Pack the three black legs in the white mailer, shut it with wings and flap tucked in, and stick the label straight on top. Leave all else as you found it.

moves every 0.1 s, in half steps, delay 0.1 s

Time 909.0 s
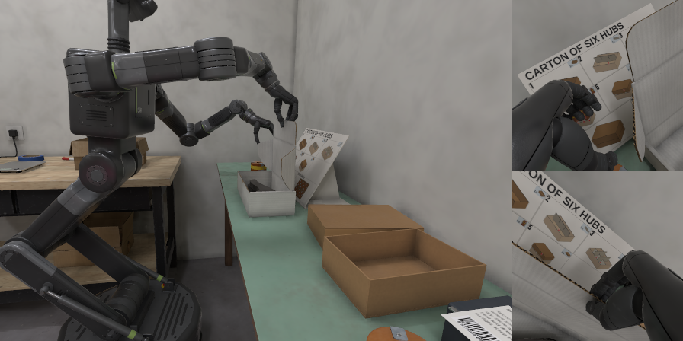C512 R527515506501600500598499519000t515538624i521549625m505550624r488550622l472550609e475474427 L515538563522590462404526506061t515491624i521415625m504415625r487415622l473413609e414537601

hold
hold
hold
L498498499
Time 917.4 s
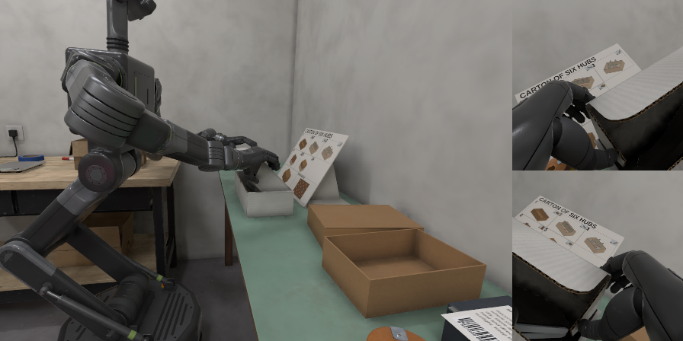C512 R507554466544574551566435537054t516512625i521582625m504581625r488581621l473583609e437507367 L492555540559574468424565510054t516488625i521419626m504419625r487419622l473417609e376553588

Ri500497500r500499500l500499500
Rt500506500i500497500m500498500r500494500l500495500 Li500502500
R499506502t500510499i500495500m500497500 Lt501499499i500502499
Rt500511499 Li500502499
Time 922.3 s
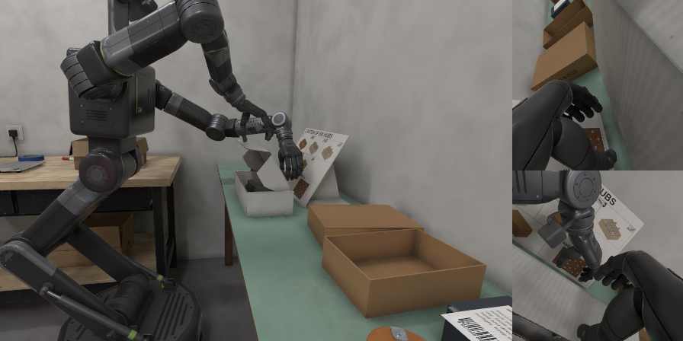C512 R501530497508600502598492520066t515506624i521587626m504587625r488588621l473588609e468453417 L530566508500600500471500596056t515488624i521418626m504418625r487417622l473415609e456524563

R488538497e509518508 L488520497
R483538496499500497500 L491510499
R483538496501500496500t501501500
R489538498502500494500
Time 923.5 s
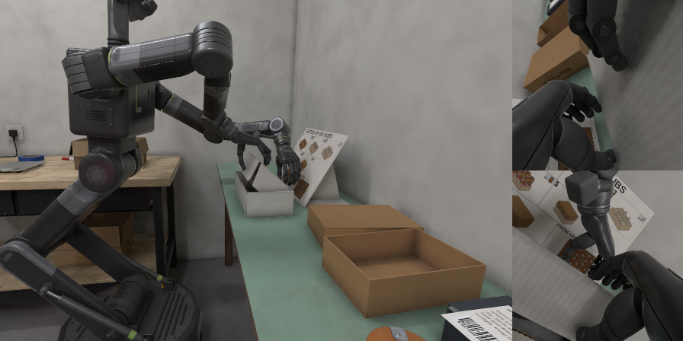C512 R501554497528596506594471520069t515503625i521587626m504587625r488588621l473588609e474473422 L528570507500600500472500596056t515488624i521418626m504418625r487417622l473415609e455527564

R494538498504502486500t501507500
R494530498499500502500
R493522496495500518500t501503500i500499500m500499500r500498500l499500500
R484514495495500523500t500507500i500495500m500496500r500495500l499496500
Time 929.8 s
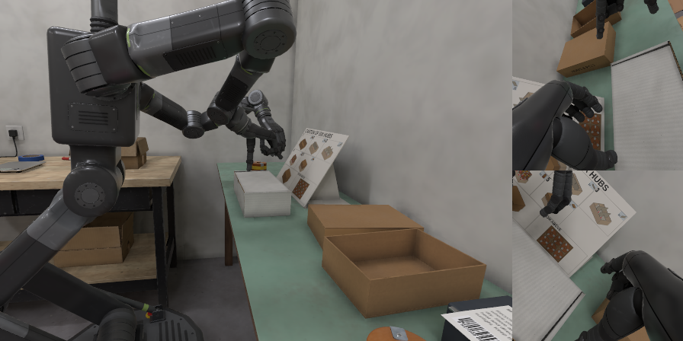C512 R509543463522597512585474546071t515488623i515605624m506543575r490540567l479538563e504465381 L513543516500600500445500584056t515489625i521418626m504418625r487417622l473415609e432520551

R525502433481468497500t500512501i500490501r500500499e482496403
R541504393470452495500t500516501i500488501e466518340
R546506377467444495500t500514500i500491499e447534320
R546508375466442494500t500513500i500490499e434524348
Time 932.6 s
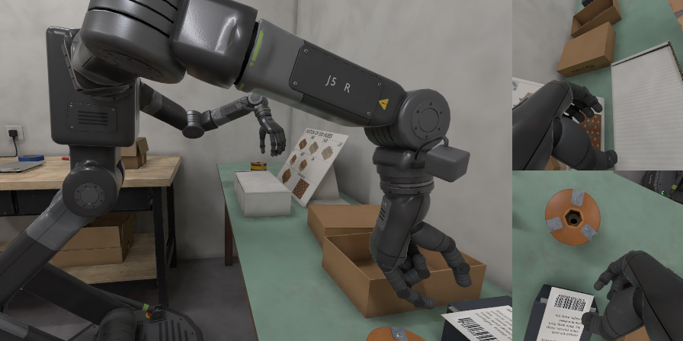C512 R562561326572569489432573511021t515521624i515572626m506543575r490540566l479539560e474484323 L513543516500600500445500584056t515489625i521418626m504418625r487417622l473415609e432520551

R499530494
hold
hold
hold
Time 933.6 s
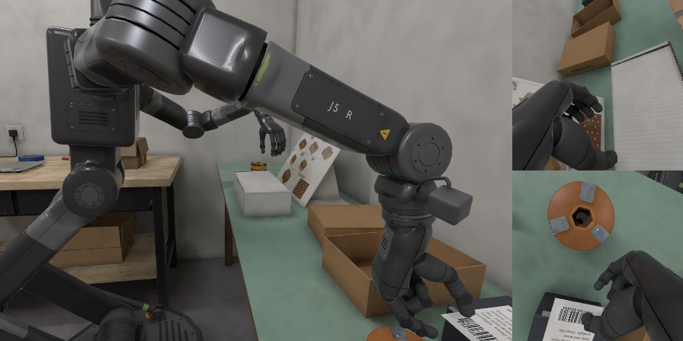C512 R563567324572569489432573511021t515521624i515572626m506543575r490540566l479539560e476485325 L513543516500600500446500584056t515489625i521418626m504418625r487417622l473415609e432520551

R524514485 L487498535498538499500t500490500i500511500m500512500r500512500l500511500
R526508493t500504500i500494500 L487498535498540499500t500489500i500511500l500510500
R524500499t500504500i500494500 L484498535500540500500t500496500m500505500r500505500l500504500
R522498503i500494500 L486498532500536500500t500495500m500502500r500502500l500503500
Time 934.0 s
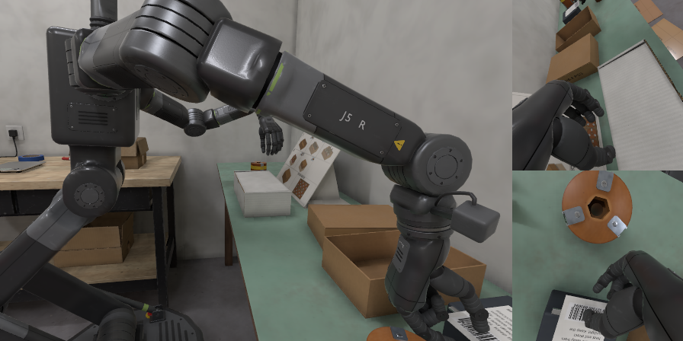C512 R568570322572569489432573511013t515527624i515566626m506543575r490540566l479539560e481488330 L511543523501600500470500595036t515480625i521429626m504429625r487428622l473426609e434517551

R514496504t500504500i500494500 L491498521500524500500t500497499i500502499m500502500
Rt500504500i501494500 L495498508t500491498i499504499m500503499
R497496501498500499500t500504500i501494500 Lt500498500i500499500m500501500
Rt500504500i501494500 Lm500499500
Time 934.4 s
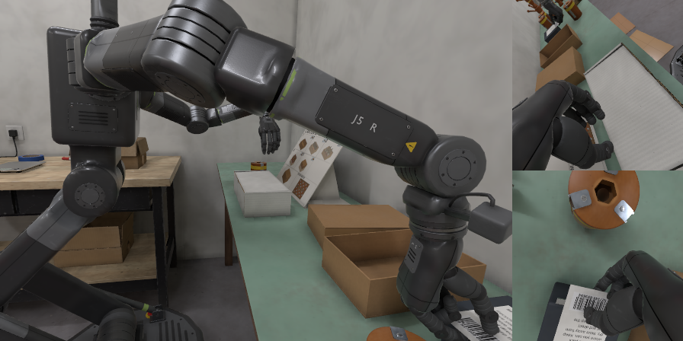C512 R571570322572569489432573511005t515531624i516558626m506543575r490540566l479539560e483488331 L510543526501600500484500599027t515474624i521433625m504431625r487429622l472428609e436515550

Rt500504500i501494499
Rt500504500i501495499
Rt500501500i500498500
Rt500505498i500495498m500500499r500500499l500500499
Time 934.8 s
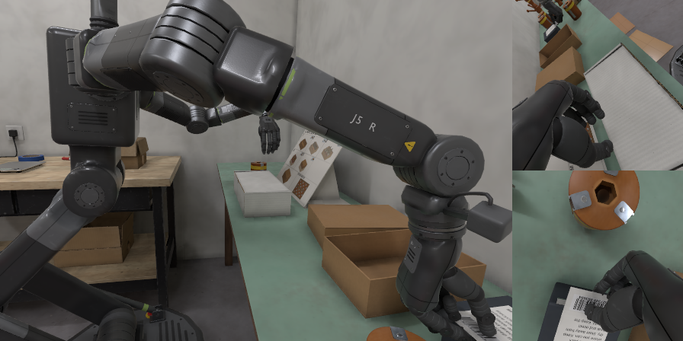C512 R570570322572568489433573511000t515534625i517553626m506543575r490540566l479539560e483488331 L510543526500600500484500599031t515476625i521430626m504430625r487429622l472428609e436515550

Rt500509497i501490496m500500497r500500497l501500497
Rt501512496i502488495
Ri501493497m500500497r500500497
R498496499t501512496i501495498m500500497r500500497l501500497
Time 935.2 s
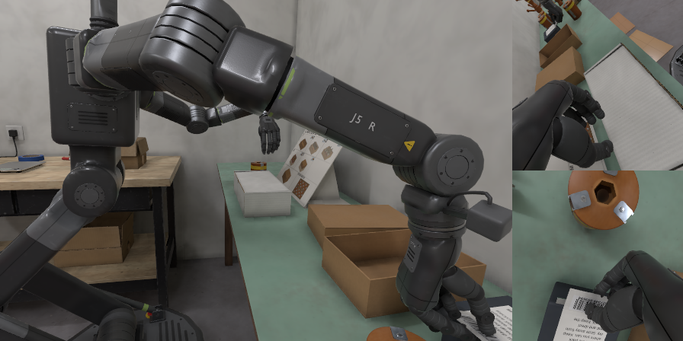C512 R571570322572568489433573511000t515535624i517548624m506543572r490540563l479539557e483488331 L510543526500600500484500599031t515476625i521430626m504430625r487429622l472428609e436515550

R500476500m500500497e502486501
R502452501m500500497r500500497
R503426502t501509497i501494498m500500497r500500497l500500498
R503410502m500500497l500500498
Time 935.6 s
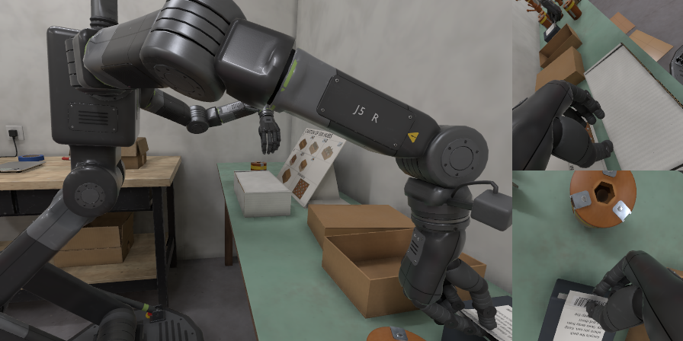C512 R572564322572568489433573511000t515538623i517549624m506544568r491540560l479539555e482485330 L510543526500600500484500599031t515476625i521430626m504430625r487429622l472428609e436515550

R503400507m500500497r500501497l500500498
R500404514i501493497m500500497l500501498
R491422532
R482440553499500497500e480476482
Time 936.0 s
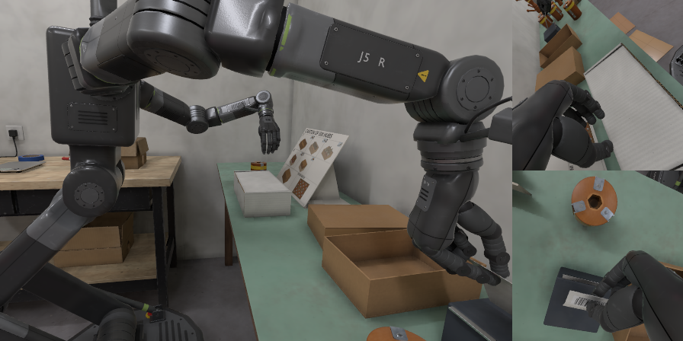C512 R572546324572568489433573511000t515538623i517549624m506544565r491541557l479540552e479479328 L510543526500600500484500599031t515476625i521430626m504430625r487429622l472428609e436515550

R467464576t502508498m500501498r499501499l500501499e475486479
R458482594501500496500e478494483
R452496607499500494500e483500489
R451496611r500502500l500501500e491496496
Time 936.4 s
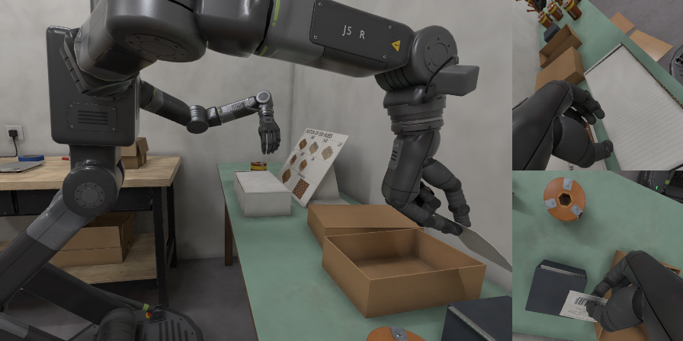C512 R566539340574566488435575510000t515538623i517549624m506545563r490541556l478541551e475477324 L510543526500600500484500599031t515476625i521430626m504430625r487429622l472428609e436515550

R450500610501500496500e501494503
R451498609501500496500
R451498609501500496500
R450498610499500497500
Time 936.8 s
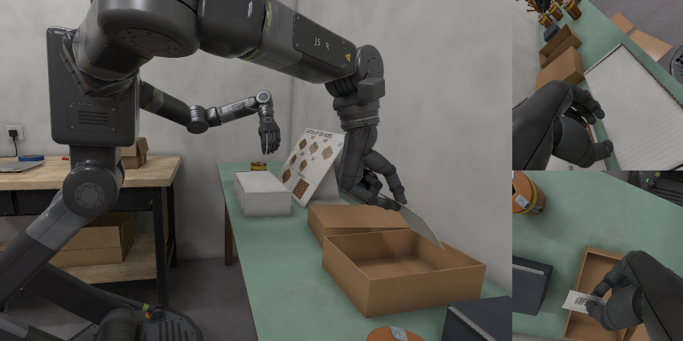C512 R556540362576563488437577510000t515538623i517549624m506545562r490543556l478542551e476476325 L510543526500600500484500599031t515476625i521430626m504430625r487429622l472428609e436515550

R450498610499500497500
R452498610501500496500e537480538
R452498610499500494500e541478543
R451498609499498494500e544476553
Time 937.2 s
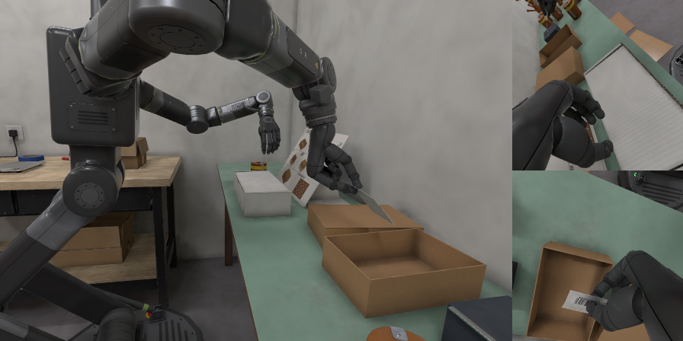C512 R547540384578561487440579510000t515538623i517549624m506545562r490543556l478542551e483473332 L510543526500600500484500599031t515476625i521430626m504430625r487429622l472428609e436515550

R450498610501498496500
R450498610501500496500
R451498609501500496500
R451498609501500496500e548478591
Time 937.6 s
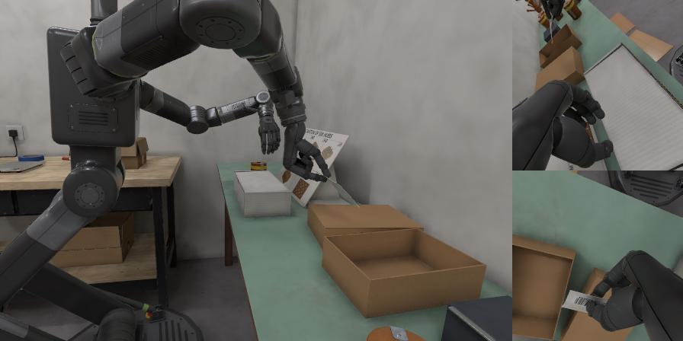C512 R537540406580558487443581509000t515538623i517549624m506545562r490543556l478542551e493469346 L510543526500600500484500599031t515476625i521430626m504430625r487429622l472428609e436515550

R451498609501500496500e545482599
R450496610499500494500e542484608
R450498610e535490611
R452498610501498496500t502509497i501493498r500500499
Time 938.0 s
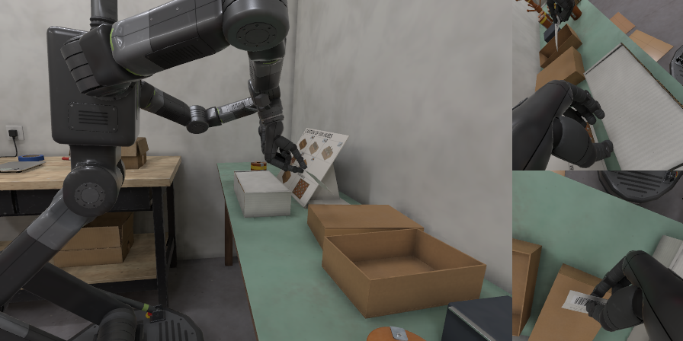C512 R527539429582555487445583509000t515538623i517549624m506545562r490543556l478542551e501466368 L510543527500600500484500599031t515476625i521430626m504430625r487429622l472428609e436515550

R452500607501500496500
R452498607499500494500
R451498609
R452498607501498496500e493502622
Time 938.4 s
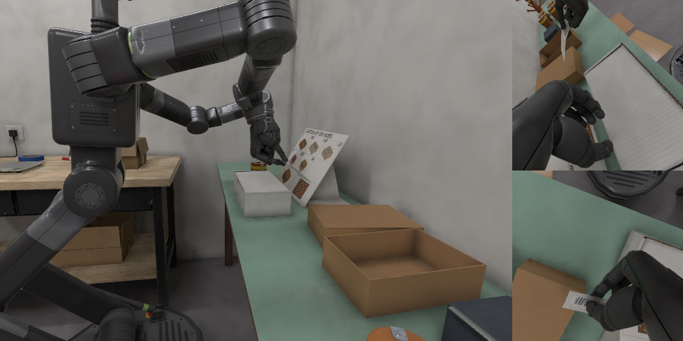C512 R518539451584553486448585508000t515538623i517549625m506545562r490543556l478542551e504466392 L510543527500600500484500599031t515476625i521430626m504430625r487429622l472428609e436515550

R451498609501498496500
R453498605499500494500
R452500607501500496500t503510497i502492497
R452500607501498496500e466530607
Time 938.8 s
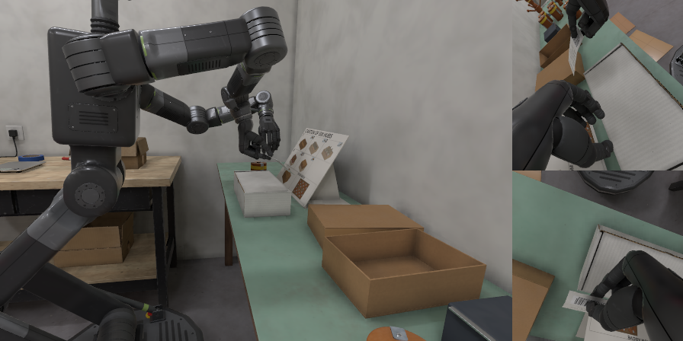C512 R508539473585550486451587507000t515538623i517549625m506545562r490543556l478542551e500468416 L510543527500600500484500599031t515476625i521430626m504430625r487429622l472428609e436515550

R452498607502498494500e465552599
R454498596e464568589
R471498560e475548553
R489498521e490520520
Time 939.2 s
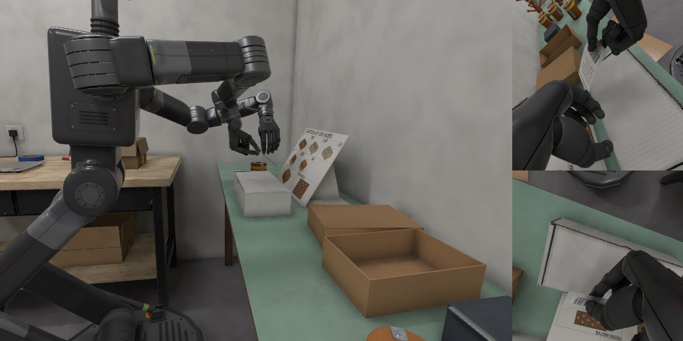C512 R499540494587548486453588507000t516538624i518549625m506545562r490543556l478542551e493478433 L509543527500600500484500599031t515476625i521430626m504430625r487429622l472428609e436515550

Re499502502
hold
hold
hold
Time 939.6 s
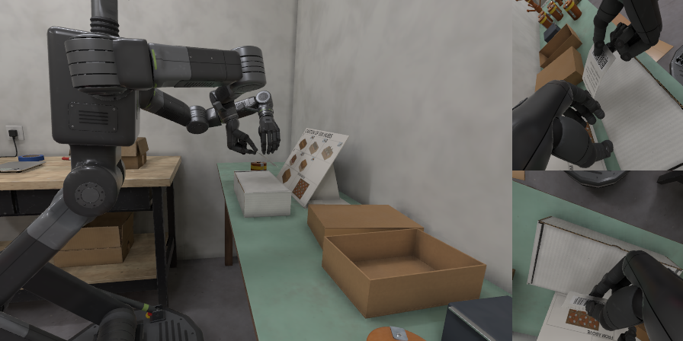C512 R499540495587548487453588508000t516538624i518549625m506545562r490543556l478542551e493479433 L510543527500600500484500599031t515476625i521430626m504430625r487429622l472428609e436515550

hold
R501498496498500499500
hold
hold
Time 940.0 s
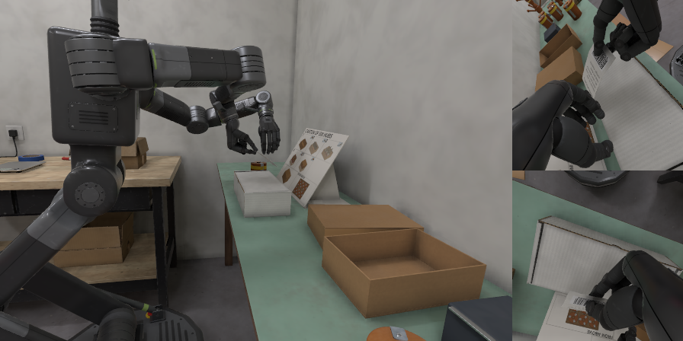C512 R499540495587547486453588507000t516538624i518549625m506545562r490543556l478542551e493479433 L510543527500600500484500599031t515476625i521430626m504430625r487429622l472428609e436515550

hold
R498524496506500502500e508538491 L505504474
R498552496511500502500e513574484 L511512450
R499570494515500503500e512596477 L515516433502498501500
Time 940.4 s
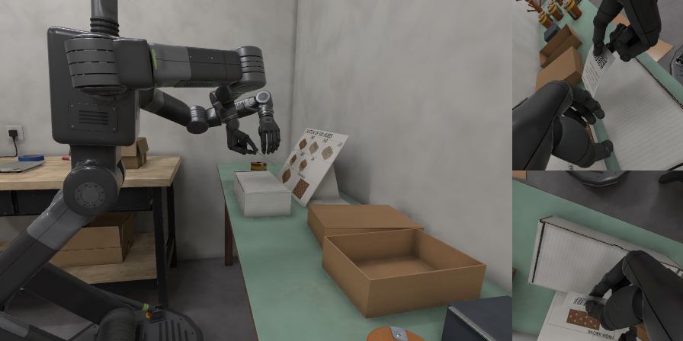C512 R499543495587548488453588509000t516538624i518549625m506545562r490543556l478542551e494486431 L510544524500600500484501599031t515476625i521430626m504430625r487429622l472428609e437516549

R498562496513500502500e505592477 L516514434
R493552496509500501500e498580482 L514514435
R489540495e492560490 L513514437
R486532496t503510497i500492497e492542495 L512514438498498499500
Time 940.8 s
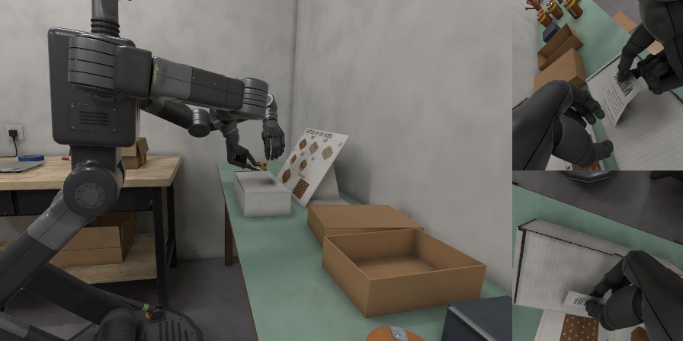C512 R498555495586550491452586515000t516538624i518549625m506545562r490543556l478542551e494501427 L514548511500600500483499599031t515476625i521430626m504430625r487429622l472428609e440519544

R486528496e492538497 L512514441
R491516496e494526498 L507508459
hold
R498498499
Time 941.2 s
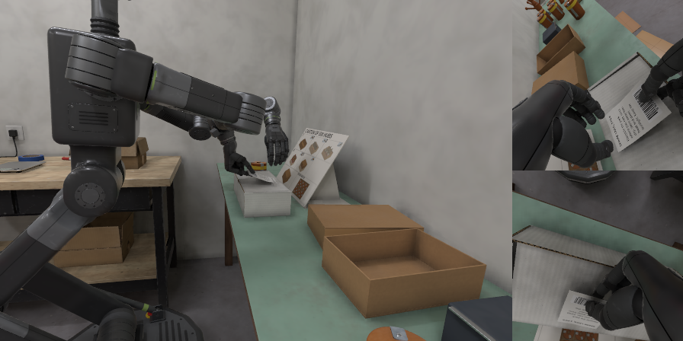C512 R496560494586550491452586515000t516538624i517548625m506545562r490543556l478542551e493507427 L516550502500600500482500598031t515476625i521430626m504430625r487429622l472428609e442521540

hold
L498498499
L497510493
L493532486
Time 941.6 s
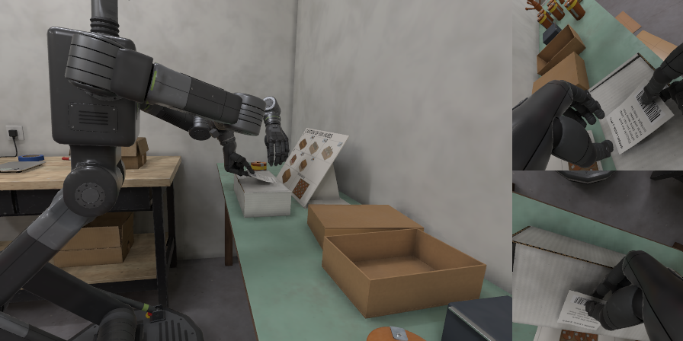C512 R496560495586550491452586515000t516538624i517548625m506545562r490543556l478542551e493507427 L516550502500600500482500598031t515476625i521430626m504430625r487429622l472428609e442521540

L489550481502500501500
Rt504511496 L488554482
L491546485
L493536488
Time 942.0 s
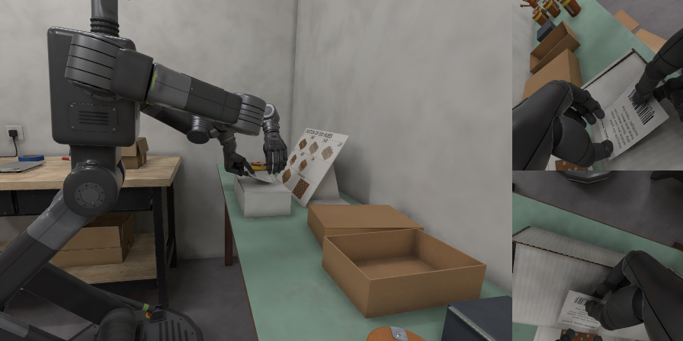C512 R496560495586550491452586515000t516538624i517548625m506545562r490543556l478542551e493507427 L514560499500600500482500598031t515476625i521430626m504430625r487429622l472428609e440526539

L497526493
L498520499501500498500
L498516499
hold
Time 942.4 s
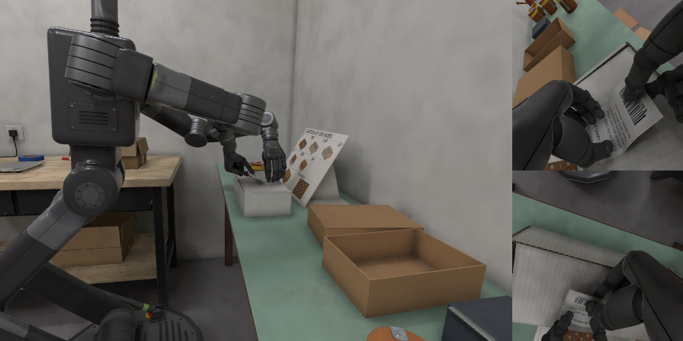C512 R496560495586550491452586515000t516538624i517549625m506545562r490543556l478542551e493507427 L514565498500600500482500598030t516475625i521430626m504430625r487429622l472428609e439528538

Lt499501500
hold
Lt499502499
Rt503509497i501495498
